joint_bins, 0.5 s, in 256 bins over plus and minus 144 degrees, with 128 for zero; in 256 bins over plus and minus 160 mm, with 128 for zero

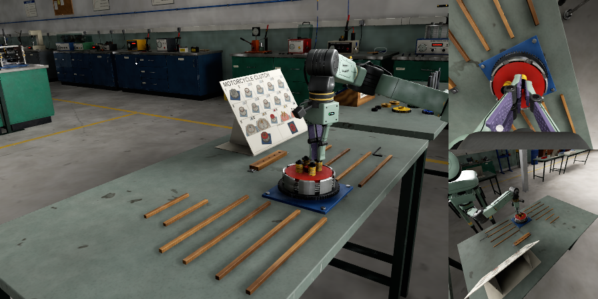R joints -18 104 -76 91 105 -103 -148, 447 476 117, 0 0 -100, -98 17 0, 5. Torso joints 607. Base. Camera -206 1265 468, 77 -55 -31, -59 -80 -4

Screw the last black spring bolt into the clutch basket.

129 132 124 128 132 133 177 14 128 128 128 128
